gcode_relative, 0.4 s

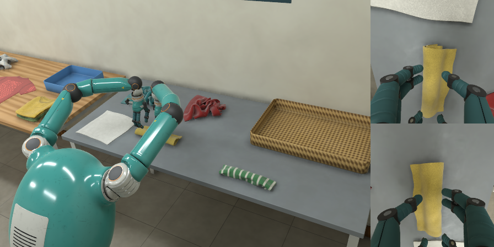R 604 -74 79, 0 1 -100, -100 1 0, 37, tips 0 -28 145, 12 26 147, -12 26 147. L 604 58 79, 1 -1 -100, 100 0 1, 36, tips 0 27 146, 12 -26 147, -12 -26 147. Base. Camera -638 -1022 1153, 69 45 -56, 49 -87 -10

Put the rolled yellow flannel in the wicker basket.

T1 G91 G1 X1.2 Y0.0 Z-9.4 A0.0 B0.0 C0.0 S54.8
T1 M100 (thumb) 0.0 -6.7 0.1
T1 M100 (index) 0.0 7.4 0.1
T1 M100 (middle) 0.0 7.4 0.2
T2 G91 G1 X1.7 Y0.1 Z-9.3 A0.0 B0.0 C0.0 S53.4
T2 M100 (thumb) 0.0 7.2 0.1
T2 M100 (index) 0.0 -6.8 0.1
T2 M100 (middle) 0.0 -6.8 0.1
